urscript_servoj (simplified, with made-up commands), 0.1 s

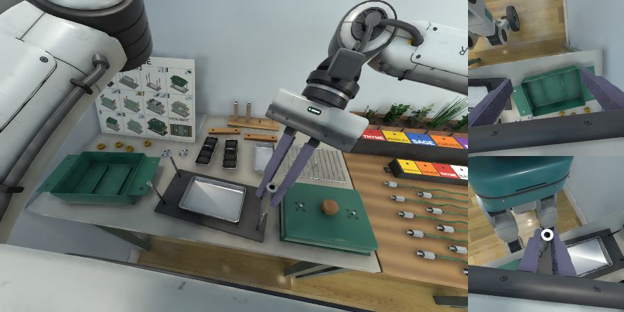R joints 98 32 -88 104 -43 86 -78, 288 -29 1028, -56 32 -77, 50 87 0, 18. L joints 108 -15 70 124 61 99 65, 231 455 1061, 0 0 -100, 0 100 0, 128. Torso joints 336. Base. Head 9 51. Camera 145 12 1300, 62 10 -77, 16 -99 0
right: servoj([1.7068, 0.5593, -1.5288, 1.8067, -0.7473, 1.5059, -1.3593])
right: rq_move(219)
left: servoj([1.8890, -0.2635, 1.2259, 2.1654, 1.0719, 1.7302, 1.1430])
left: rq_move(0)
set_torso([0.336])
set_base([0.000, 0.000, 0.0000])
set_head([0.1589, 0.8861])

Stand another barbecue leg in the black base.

right: servoj([1.6946, 0.5615, -1.5345, 1.8115, -0.7598, 1.4968, -1.3630])
right: rq_move(255)
set_base([0.000, 0.000, 0.0001])
